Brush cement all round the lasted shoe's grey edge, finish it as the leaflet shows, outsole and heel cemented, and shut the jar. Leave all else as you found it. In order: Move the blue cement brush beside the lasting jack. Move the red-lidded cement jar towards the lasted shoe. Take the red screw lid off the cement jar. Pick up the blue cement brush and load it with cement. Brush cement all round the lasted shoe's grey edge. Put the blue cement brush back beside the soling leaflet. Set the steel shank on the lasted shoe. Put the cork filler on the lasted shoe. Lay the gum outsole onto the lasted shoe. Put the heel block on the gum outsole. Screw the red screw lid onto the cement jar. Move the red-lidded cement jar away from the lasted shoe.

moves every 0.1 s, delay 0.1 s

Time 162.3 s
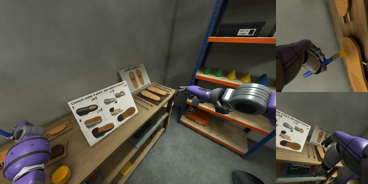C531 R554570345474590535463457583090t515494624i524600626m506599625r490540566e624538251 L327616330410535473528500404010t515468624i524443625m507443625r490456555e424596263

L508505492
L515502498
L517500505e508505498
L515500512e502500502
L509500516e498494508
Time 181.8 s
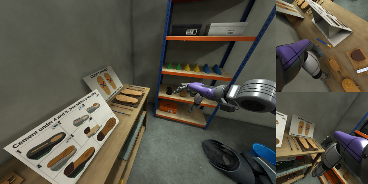C531 R554566344474589537463456582090t515494624i524600626m506599625r490540566e624534250 L356576282481591463460459418060t515491624i524416625m507416625r490460566e375525212

R500478500e496505499 L500478500e499490501
R500481500e495505500 L500481500e500494502
R500486500e494503500 L500485500499500501500e500497503
R500492501499500500500e493503499 L500490500e501501504
R500498501499500500500e494503500 L500495501499500500500e501503505
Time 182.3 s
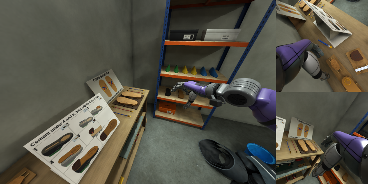C531 R553568353474589536463456582090t515494624i524600626m506599625r490540566e621549258 L355579291481591463460459418060t515491624i524416625m507416625r490460566e374534222

R499503501498500500500 L500502500
L501503501499500500500
hold
R501496499 L500497499
hold
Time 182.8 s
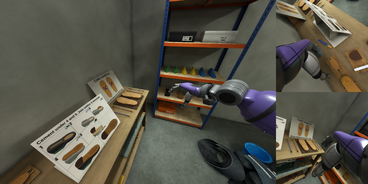C531 R552572357474590534463458583090t515494624i524600626m506599625r490540566e619554262 L355582295481590462460457419060t515491624i524416625m507416625r490460566e374539227

B500500501
B499501507
B497502517
B494504529
B492505539
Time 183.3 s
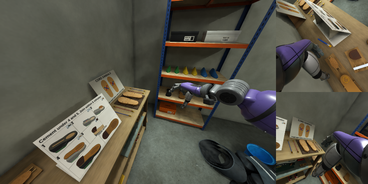C531 R552572357474590534463458583090t515494624i524600626m506599625r490540566e619554262 L355581295481590462460457419060t515491624i524416625m507416625r490460566e373538226

B490506548
B488507556
B487508563
B486509571
B485509577
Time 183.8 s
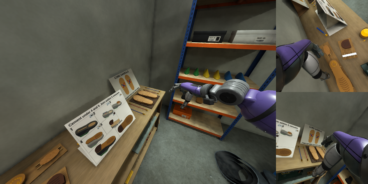C531 R552572357474590534463458583090t515494624i524600626m506599625r490540566e619554262 L355581295481590462460457419060t515491624i524416625m507416625r490460566e373538226

B484510580
B483510583
B483510582
B483510582
B483510583
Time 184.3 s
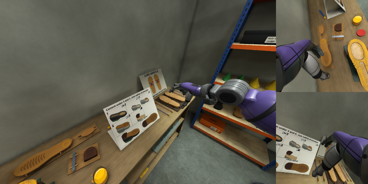C531 R553572357474590534463458583090t515494624i524600626m506599625r490540566e619554262 L355581295481591462460458419060t515491624i524416625m507416625r490460566e374538226

B484510579
B485509574
B486508569
B487507562
B489507554
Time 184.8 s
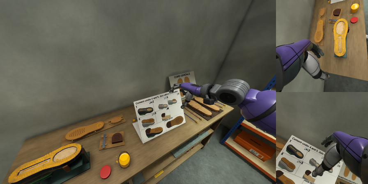C531 R553572357474590534463458583090t515494624i524600626m506599625r490540566e619554262 L355581295481591462460458419060t515491624i524416625m507416625r490460566e374538226

B491506545
B493505536
B495503525
B497502515
B499501506
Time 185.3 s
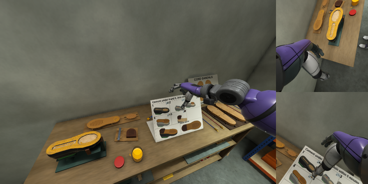C531 R553572357474590535463458583090t515494624i524600626m506599625r490540566e619554262 L355581295481591462460458419060t515491624i524416625m507416625r490460566e374538226

B500501508
B500503517
B499505528
B499506538
B498507547
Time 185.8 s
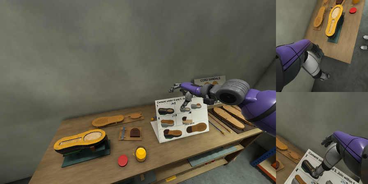C531 R552572357474590535463458583090t515494624i524600626m506599625r490540566e619553262 L354581295481590462460457419060t515491624i524416625m507416625r490460566e373538226

B498509556
B498511564
B498512570
B497512575
B497512578
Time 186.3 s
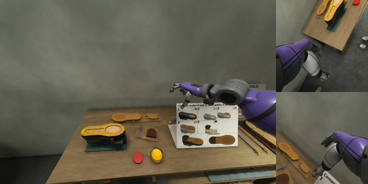C531 R552572357474590534463458583090t515494624i524600626m506599625r490540566e619554262 L354581295481591462460458419060t515491624i524416625m507416625r490460566e373538226

B497513581
B497513582
B497513583
B497513582
B497513578
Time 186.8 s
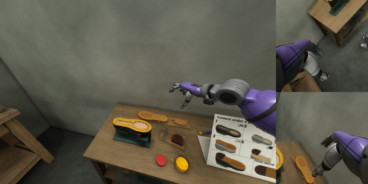C531 R553572357474590534463458583090t515494624i524600626m506599625r490540566e619554262 L355581295481591462460458419060t515491624i524416625m507416625r490460566e374538226

B498512576
B498511570
B498510564
B498509556
B498508547
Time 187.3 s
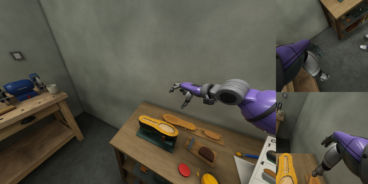C531 R553572357474590534463458583090t515494624i524600626m506599625r490540566e619554262 L355581295481591462460458419060t515491624i524416625m507416625r490460566e374538226

B499506538
B499505529
B500503518
hold
hold
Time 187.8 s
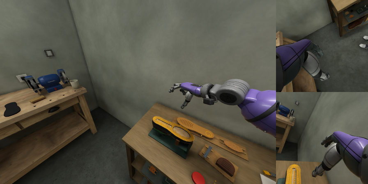C531 R553572357474590535463458583090t515494624i524600626m506599625r490540566e619554262 L355581295481591462460458419060t515491624i524416625m507416625r490460566e374538226

hold
R507499497500500499500t500506500i500495500m500494500 B500500501
R516497492500500497500t500512500i500490500m500488500
R528495486499500495500t500512500i500489500m500487500
R536494482499500493500t500512500i500490500m500488501
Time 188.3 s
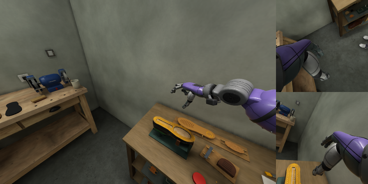C531 R556571355476591535463458583079t515500624i524594626m506594625r490540566e621549259 L355581295481591462460457419060t515491624i524416625m507416625r490460566e374538226

R545494478498500491500t500512500i500489500m500488500e503410467
R550497476497500490500t500512500i500489500m500488500e495424466
R550506478496500491500t500511500i500489500m500489500
R541522482495499492500t500508500i500495500m500495500
R533540486494498493500t500502500i500494500m500497500
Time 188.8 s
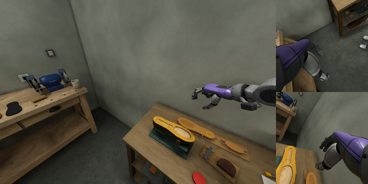C531 R579571344490594531457467584043t515518624i524577626m506574625r490540566e623514243 L355581295481591462460458419060t515491624i524416625m507416625r490460566e374538226

R529553488493498493500t500502500
R525560489493497493500t501506499i500494499m500495499r500500499
R523558489493497494500t500501500i500499500m500499500r500499500
R525561489492496496500
R526563489491496497500r500500501
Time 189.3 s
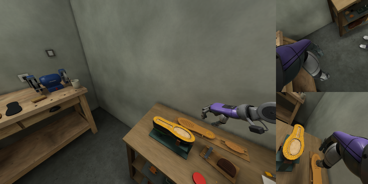C531 R594597337500598520450482585030t515524624i524570625m506569625r490540565e624522243 L355581295481591462460458419060t515491624i524416625m507416625r490460566e374538226

R525561490491495498500t500499500m500501500
R525560489492495498500
R523558490493495499500
R521559491493495500500
R515549494495496501500
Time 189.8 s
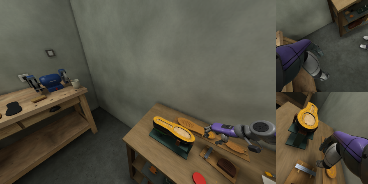C531 R607629331501600505443496582034t515522624i524571626m506571625r490540566e624538251 L355581295481591462460458419060t515491624i524416625m507416625r490460566e374538226

R510538496
R506525498499499500500
R502515498
R500507499
hold
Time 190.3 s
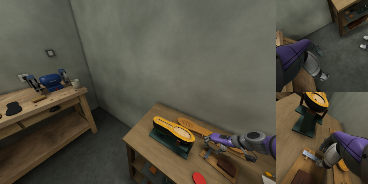C531 R612647329499600500439500580034t515522624i524571626m506571625r490540566e621551257 L355581295481591462460458419060t515491624i524416625m507416625r490460566e373538226

R500500501
hold
hold
R499503500
R498508501500501499500
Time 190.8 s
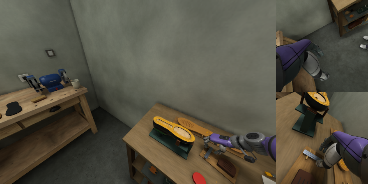C531 R612648329500600500440500580034t515522624i524571626m506571625r490540566e621551257 L355581295481591462460457419060t515491624i524416625m507416625r490460566e373538226

R498513501
R499516501t500503500i500496500m500497500
R499515500t500505500i500494500m500495500
R500511500i500494500
R500506500t500504500i500494500m500495500
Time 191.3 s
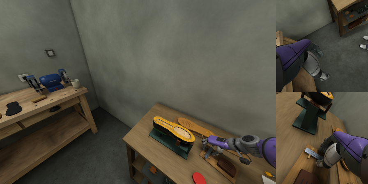C531 R611654329500600500440500580029t515524624i524568626m506569625r490540566e620556258 L355581295481591462460457419060t515491624i524416625m507416625r490460566e373538226

Rt500504500i500494500m500495500
Rt500504500i500494500m500495500
Rt500504500i500493499m500495500
Rt500504500i500492499m500495500
Rt500504500i500493499m500495500
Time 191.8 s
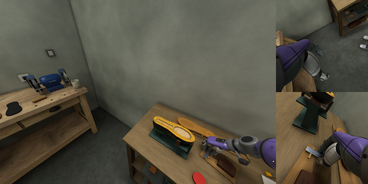C531 R611655330500600500440500580016t515530624i524561626m506561625r490540566e619557259 L355581295481591462460457419060t515491624i524416625m507416625r490460566e374538226

Rt500501500i500499500m500499500
Rt500507498i499497499m500498499r500500499
Rt501512496i498495498m500496497r500500497
Rt501515495i498493497m499494497
Rr500500497
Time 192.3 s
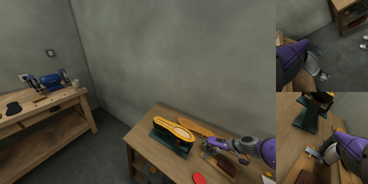C531 R611655330500600500440500580012t515532624i524558626m507559625r490540565e619557259 L355581295481591462460457419060t515491624i524416625m507416625r490460566e374538226

Rt501514496i498491497m499492497r500500497
hold
R501498499r500500497
R501494499
R500484500498500502500t502515495i499492497m500494497r500501497
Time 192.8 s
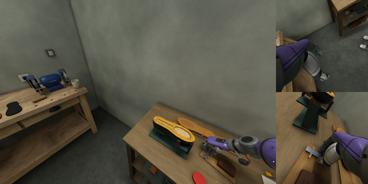C531 R611655329500600500440500580011t515532624i523558626m506558625r490540561e619557259 L355581295481591462460457419060t515491624i524416625m507416625r490460566e374538226

R499474502495499504500
R497461504489498508500
R495451506483498511500r500501498
R493443508476498511500
R491438509471499509500
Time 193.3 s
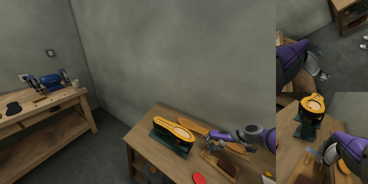C531 R610639330490599486438505578011t515532624i524558626m506559625r490542558e621551260 L355581295481591462460457419060t515491624i524416625m507416625r490460566e373538226

R487439510471501502500r500501499
R482445511473503494500
R472458514478507486500e488489529
R460472518483511480500
R446485524490517475500
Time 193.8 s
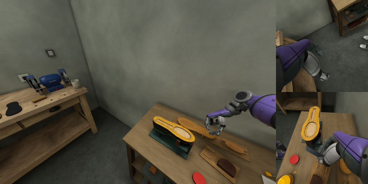C531 R602610334489582444443541571011t515532624i524558626m506559625r490543556e615548273 L355581295481590462460457419060t515491624i524416625m507416625r490460566e373538226

R437494527498522471500
R438498526507526472500
R442498523513528475500
R449499519519529480500
R452499517523529484500
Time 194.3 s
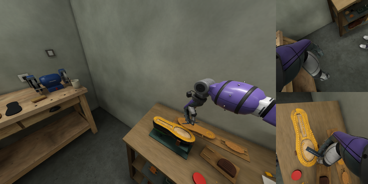C531 R573606346504583445499556583011t515532624i524558626m506559625r490543556e607547286 L355581295481590462460457419060t515491624i524416625m507416625r490460566e374538226

R457499514527528489500
R460499513528527493500e482506515
R464502511527525496500
R470505510524521498500
R479511506518515499500
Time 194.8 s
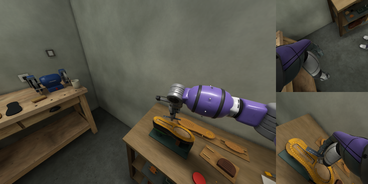C531 R551606356504599485550511586011t515532624i524558626m506559625r490543556e597550295 L354581295481591462460458419060t515491624i524416625m507416625r490460566e373538226

R487513504512509500500
R494513502506505500500
R499510501
R500505500
hold
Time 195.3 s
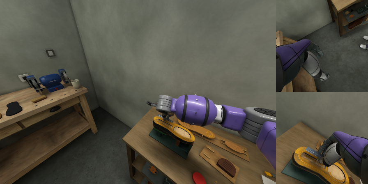C531 R544612358504600504563495578011t515532624i524558626m506559625r490543556e591556298 L355581295481591462460457419060t515491624i524416625m507416625r490460566e373538226

hold
R500505499
R500510498
R500514498501500500500
R499514499
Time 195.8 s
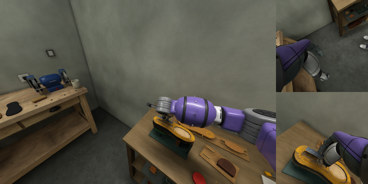C531 R544614358504600504563495578011t515532624i524558626m506559625r490543556e591557298 L355581295481591462460457419060t515491624i524416625m507416625r490460566e373538226

R499511499
R500507500
R500504500
hold
hold
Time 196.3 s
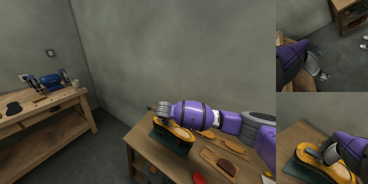C531 R544619358504600505563494578011t515532624i524558626m506559625r490543556e591559297 L355581295481591462460457419060t515491624i524416625m507416625r490460566e373538226

hold
R501500500
R501501501
hold
Rt501511497i499494498m500495498
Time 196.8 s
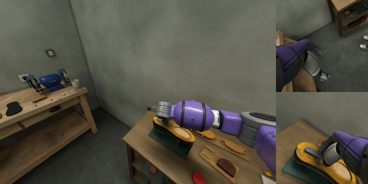C531 R544619358504600505563494578011t515532624i524558626m506559625r490543556e591560297 L355581295481591462460457419060t515491624i524416625m507416625r490460566e373538226

Rt500504499i500498499m500498499
Rt500499500i500501500m500501500
Ri500501500m500501500
Rt500498500i500502500m500502500
Rt500497500i500502500m500502500
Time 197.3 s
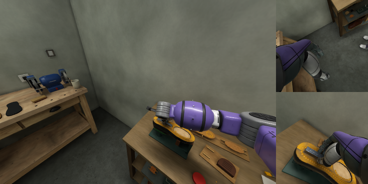C531 R544619358504600505563494578014t515531624i524560626m506560625r490543556e591560297 L355581295481591462460457419060t515491624i524416625m507416625r490460566e373538226

Rt500494500i500507500m500506500r500499502
Rt500493500r500499505
Rt500493501r500499505
Rr500499505
Rt500496501r500499505
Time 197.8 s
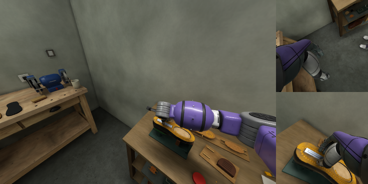C531 R544619358504600505563494578026t515526624i524567626m506566625r490542560e591560297 L355581295481591462460457419060t515491624i524416625m507416625r490460566e373538226

Rr500499504
Rr500499503
hold
hold
R500499499499499500500
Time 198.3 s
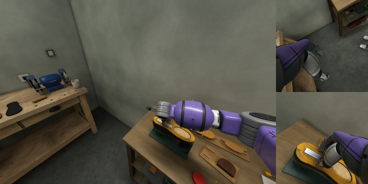C531 R544619358503600505563494578028t515524624i524567626m506567625r490540566e591560297 L355581295481591462460457419060t515491624i524416625m507416625r490460566e373538226

R499498499498499501500t500502500i500496500m500497500
R499497500497498502500t500506500i500493500m500495500
R498498500497497503500m500495500e503494501
R499499500498498502500t500506500i500493500m500494500
Rt500505500i500493500m500494500
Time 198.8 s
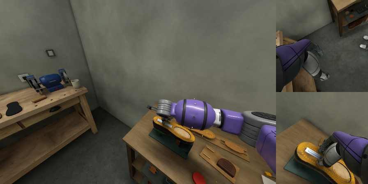C531 R543618357501600501560499580019t515528625i524561626m506563626r490540566e592558297 L355581295481590462460457419060t515491624i524416625m507416625r490460566e373538226

R500499501t500505500i500493500m500494500
Rt500505500i499493500m500494500
Rt500506500m500494500
Rt500506500m500495500
Rt500506499i500498499
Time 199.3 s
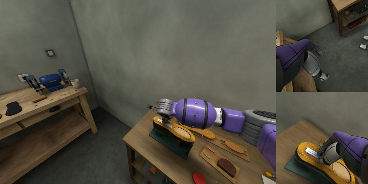C531 R543618357500600500560500580003t515535625i524552626m507554626r490540566e592557297 L355581294481591462460458419060t515491624i524416625m507416625r490460566e373538226

Rt500506499
Ri500498499m500497499
R500501500t501509497i499495498m499495497r500501498
R500502500t501508497i499495498r500500497
R500503500t500503499i499498499m500498499r500500497
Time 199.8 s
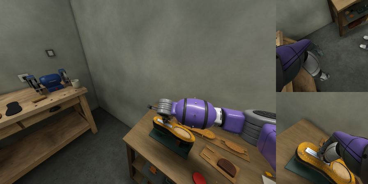C531 R543618357500600500560500580000t515541624i524550625m506550625r490540565e592557297 L355581295481591462460457419060t515491624i524416625m507416625r490460566e374538226

Rr500500497
R500502500
R500502500r500501498
R500503499
R500503499499500500500
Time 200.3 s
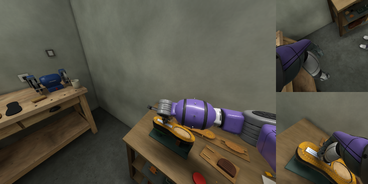C531 R543619358500600500560499580000t515541624i523550625m507550625r490541561e592558297 L355581295481591462460458419060t515491624i524416625m507416625r490460566e374538226

hold
hold
R500502498
R499502498
hold
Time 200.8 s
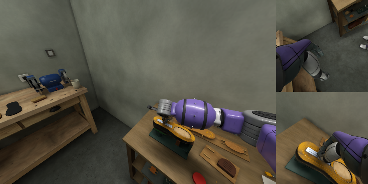C531 R543619357500600500560500580000t515541624i523550625m507550625r490541560e592558297 L355581295481590462460457419060t515491624i524416625m507416625r490460566e374538226

R499502499
Rt501505498i499497499m499498498
R500501499t500503499i500498500m499498499
hold
R500501499
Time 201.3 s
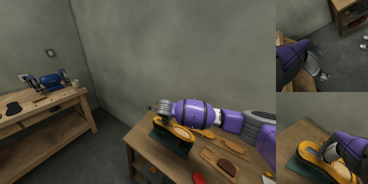C531 R543619357500600500560500580000t515541624i523550625m506550625r490541560e591558297 L355581295481591462460457419060t515491624i524416625m507416625r490460566e373538226

R499502499t501507497i499496498m500496498
Rt501513495i498493497m500494497r500500499
Rr500501497
Rt501508497i498496498m499496497
Rt500501500i499499500m500499500r500501497
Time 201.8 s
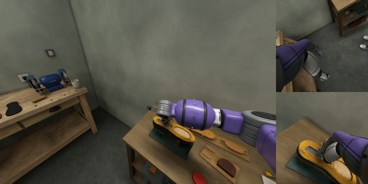C531 R543620357500600500560500580000t515543623i524549625m507549625r490542559e591558297 L355581295481591462460457419060t515491624i524416625m507416625r490460566e374538226

Rr500500499
R500499500m500499500r500500501
R500496500t501503499i500497499m499498499r500499503
R501491500r500500501
R507483499t501502499i500499499m500499499r500500501
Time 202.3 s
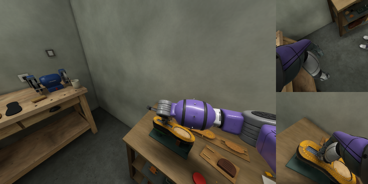C531 R543619356500600499560500580000t515541624i524550626m506550625r490542558e591558297 L355581294481590462460457419060t515491624i524416625m507416625r490460566e373538226

R515479497
R528479495t500493501i501509501m501509501r500499502
R542482493t499475502i503525503m501525502r500499505
R552488491t500464501i502536501m501534501r500499506
R560492490t500469500i501530499m500526500r500499505e537482463
